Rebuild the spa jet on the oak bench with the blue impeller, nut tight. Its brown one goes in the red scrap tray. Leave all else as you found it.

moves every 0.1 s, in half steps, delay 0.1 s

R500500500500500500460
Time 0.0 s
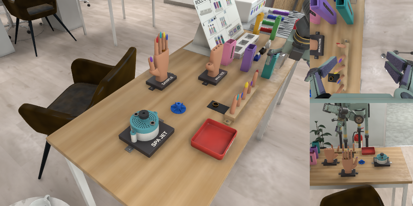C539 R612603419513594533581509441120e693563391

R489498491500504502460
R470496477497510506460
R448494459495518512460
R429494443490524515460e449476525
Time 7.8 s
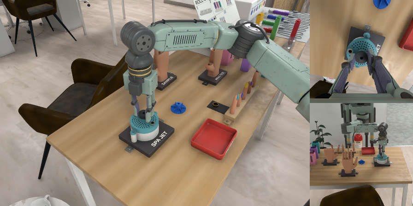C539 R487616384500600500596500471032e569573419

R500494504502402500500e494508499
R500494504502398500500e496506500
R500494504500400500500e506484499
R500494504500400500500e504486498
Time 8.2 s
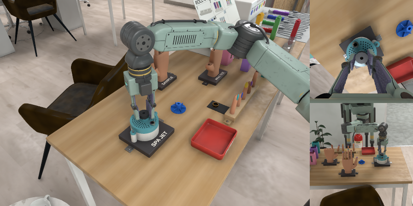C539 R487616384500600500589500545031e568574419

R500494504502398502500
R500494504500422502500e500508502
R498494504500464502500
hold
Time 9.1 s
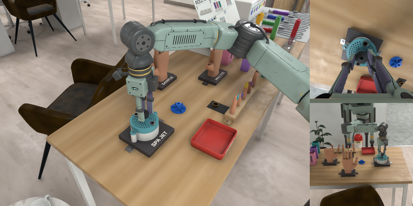C539 R487616384501600500535500594031e568574419

R500500502500550502500
R500502500500588500500e506486499
R500500500500606500500
R500500500500610500500e506476497
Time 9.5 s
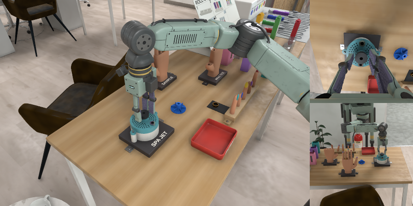C539 R487616385500600500566500575043e569572419

R500500500500608500500
R500500500500610500500e505474494
R500500500500610500500
R500500500500612500500e505472492
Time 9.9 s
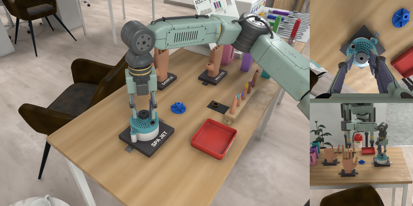C539 R487616384500600500600500503042e570567418

R500500500500610500500
R500498500500610500500
R500498500500612500500e500496498
R500500500500608500500
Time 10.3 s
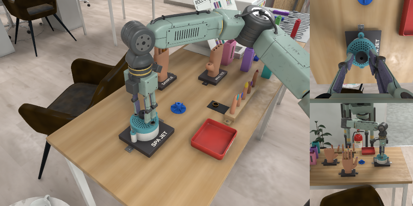C539 R487616384500600500569500427042e571562417

R500502500500610500500e500502500
R502500500500612500500e500504502
R500500500500610500500
R500500500500612500500e496502500
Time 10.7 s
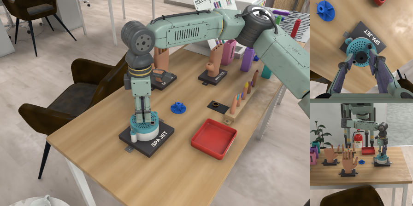C539 R487616384500600500494500400042e571563417

R500500500500608500500
R500500500500608500500
R500500500500608500500e500506502
R500500500500610500500
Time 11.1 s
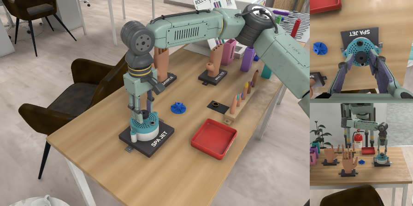C539 R487616384500600500422500438042e571561416

R500500500500612500500
R500498500500602500460e500504502
R500500500500564502460
R500502500500512500460
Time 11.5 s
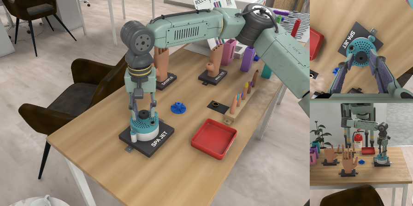C539 R487616384500600500401500514042e571562416

R500500500500454500461
R498498500500410500500
R498498500500392500500e495524506
R498498500500390500500
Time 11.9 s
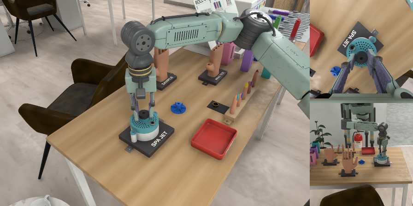C539 R487616384500600500401500488032e570566418

R498498500500388500500e496520504
R500498500500388500500
R500496500500390500500e496520504
R500496500500388500500
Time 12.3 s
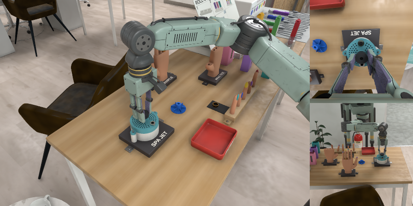C539 R487616385500600500442500419031e569571418

R500496500500390500500e496510502
R500496500498390500500e502486498
R500496500498390500500e502488498
R500496500500388500500
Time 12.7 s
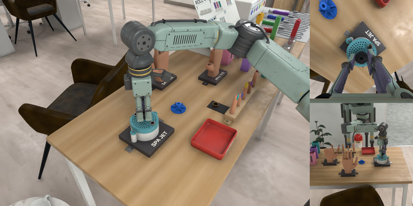C539 R487616385500600500532500405031e569572419

R500496500500390500500e502498500
R500496500500388500500e506484499
R500496500500388500500
R500496500500390500500e498512502
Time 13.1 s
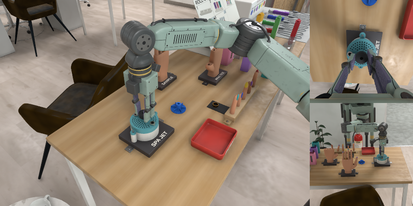C539 R487616384500600500587500450031e569572419

R500494500500390500500e504488498
R500494500500392500500e504488498
R500494502500390500500e498504500
R500494502500388500500e496506500
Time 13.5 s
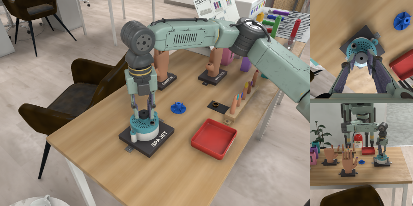C539 R487616384500600500595500530031e569572419

R500494502500390500500e502488498
R500494502500400500500e502488498
R500494502500438500500
R500494502500478500500
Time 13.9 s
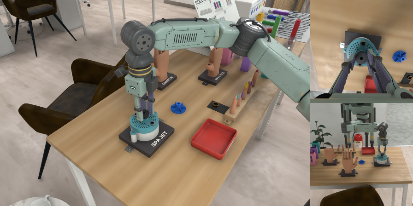C539 R487616384500600500543500590031e569572419

hold
hold
R500496502500502500511
R500498502500512500500
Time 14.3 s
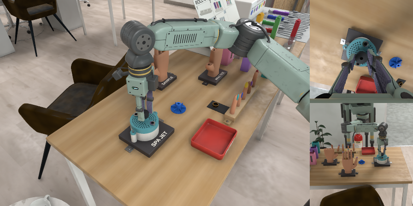C539 R487616384500600500534500594031e569572419

R500500502500550500500e502488498
R500502500500590500500
R500502498500610500500e506478497
R500502498500610500500
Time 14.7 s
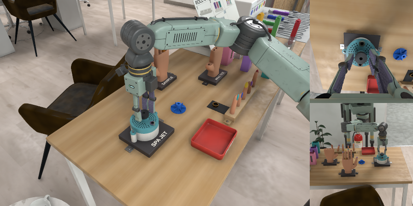C539 R487616385500600500565500576043e569571419

R500500500502612500500e507474495
R500500500500612500500
R500498500500608500500e507472493
R500500500500610500500
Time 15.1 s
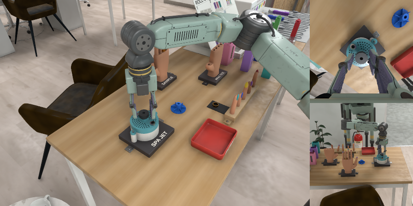C539 R487616384500600500600500503043e570566418

R500500500500612500500
R500500500500610500500e500500500
R500500502500612500500
R500500500500608500500e500506502
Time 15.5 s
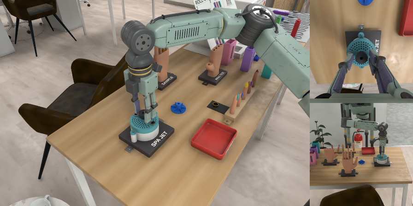C539 R487616384500600500569500428043e571562416

R500500500500612500500
R500500500500612500500
R500500500500610500500e500502500
R500500500500608500500
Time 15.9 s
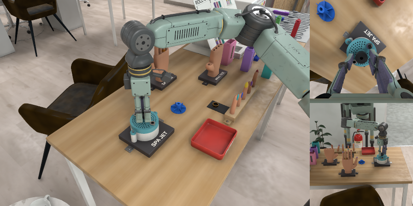C539 R487616385500600500493500400043e571561416

R500500500500608500500e500504502
R500498500500612500500
R500500500500612500500
R500500500500610500500e500506502
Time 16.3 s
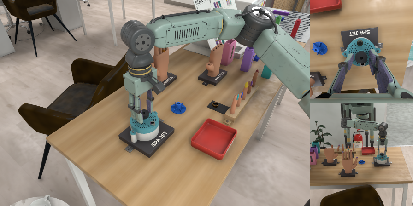C539 R487616384500600500422500437043e571562416

R500500500500612500500
R500500500500604500460
R500500500500564500460
R500500500500510500460
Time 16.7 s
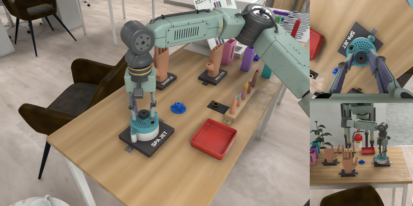C539 R487616385500600500401500514041e571561416

R500500500500454500500
R500498500500410500500e497522508
R500498500500392500500
R500498500500388500500e495524506
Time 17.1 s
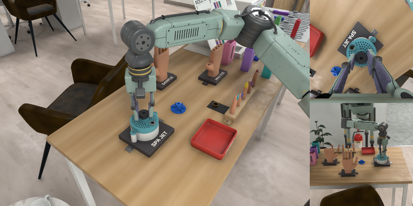C539 R487616384500600500401500488031e571563417

R500498500500388500500
R500498500500388500500e495522506
R500498500500390500500
R500498500500390500500e496520504
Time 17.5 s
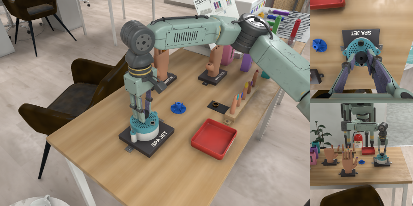C539 R487616384500600500443500418031e570569418

R500498500500390500500
R500498500500392500500e494516501
R500498500500388500500e500490498
R500496500500390500500e504486498
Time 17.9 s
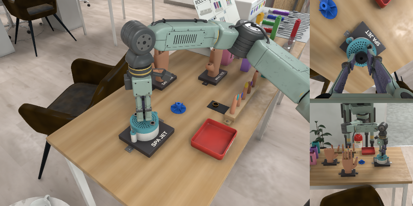C539 R487616384500600500522500402031e569574419

R500496502500388500500
R500496500500388498500e496508500
R500496500500388498500e500486496
R500496500500390500500e502488498
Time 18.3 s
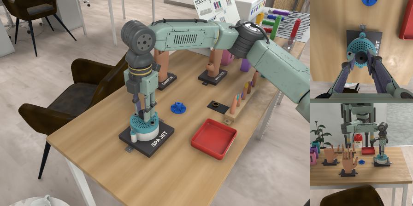C539 R487616384500600500587500451031e569573419

R500496500500390500500
R500496500500390498500e496498498
R500496500500390500500e500484496
R500496500500390500500e496496498
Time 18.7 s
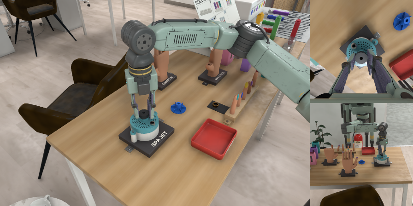C539 R487616384500600500595500531031e569573419

R500496500500390498500e494508499
R500494500500396500500e500490498
R500494500500436500500e502480496
R500494500500476500500
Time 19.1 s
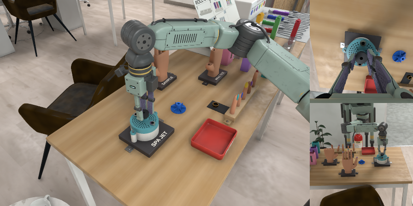C539 R487616384500600500544500590031e569572419

hold
hold
R500498500500504500511
R500500500500512500500
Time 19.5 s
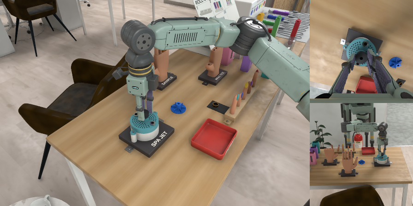C539 R487616384500600500534500594031e569571419

R500500500500548500500e502486496
R500502500500588500500
R500502502500608500500e505476494
R500500500500610500500
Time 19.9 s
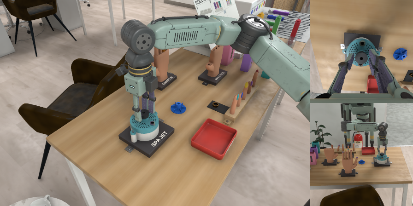C539 R487616385500600500565500576042e570569418

R500500500500608500500e503472492
R500500500500610500500
R502500500500612500500e505474492
R500500500500610500500e502494498
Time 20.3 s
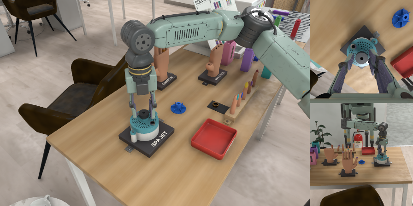C539 R487616385500600500600500503042e571563417

R500500500500610500500
R500500500500612500500
R502500500500612500500e500504502
R500500500500612500500
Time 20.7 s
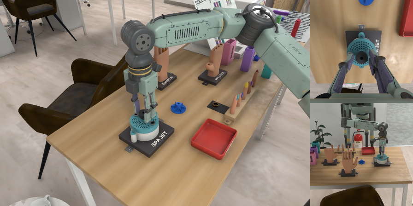C539 R487616384500600500570500429042e571561416

R500500500500608500500e500502500
R500500500500608500500
R500500500500612500500
R500500502500612500500e498506502
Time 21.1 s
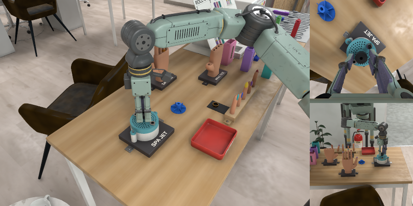C539 R487616384500600500494500400042e571562416

R500498500500610500500
R500500500500610500500
R500500500500608500500e500504502
R500500500500612502500
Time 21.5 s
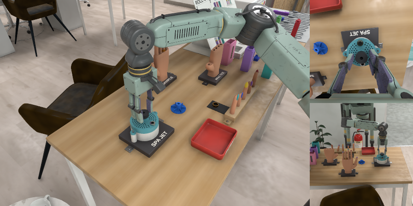C539 R487616385500600500422500437042e571561416

R500500500500612500500e498512504
R500500500500600500460
R500502500500562500460
R500500500500512500460
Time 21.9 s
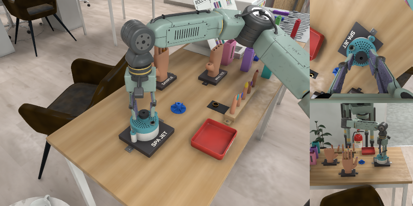C539 R487616385500600500401500513041e571563417

R500500500500454500500
R500498500500410500500
R500498500500394500500e493522505
R500498500500390500500
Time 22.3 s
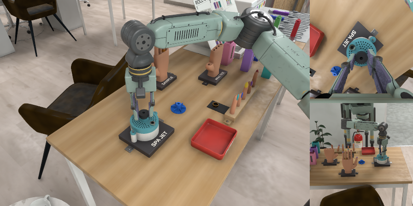C539 R487616385500600500401500488032e571565417

R500498500500390500500e495524506
R500498500500388500500
R500498500500388500500e494520503
R500498500500392500500
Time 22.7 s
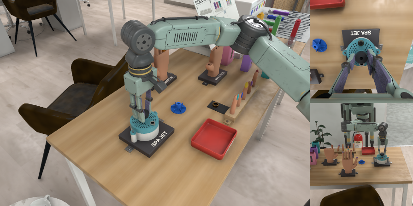C539 R487616384500600500443500418032e569571419

R500498500500390500500e494508499
R500498500500388500500e500486496
R500496500500390500500e502490498
R500496500500388500500
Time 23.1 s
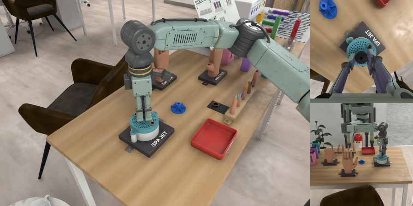C539 R487616384500600500521500402032e569572419

R500496500500388500500e498500500
R500496502500388500500e500482496
R500496502500388500500
R500496502500390500500e494508499
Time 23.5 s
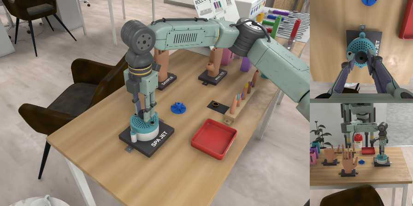C539 R487616384500600500591500459032e569573419

R500496502500388500500e498486496
R500496502500390500500e498486496
R500496502502390500500
R500494502502390500500e496506500
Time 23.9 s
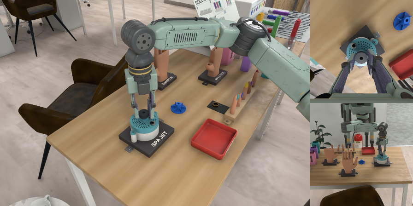C539 R487616384500600499595500531032e569572419

R498494502500390500500e500484496
R498494502500398500500e500484496
R498494502502436500500
R498494502502478502500
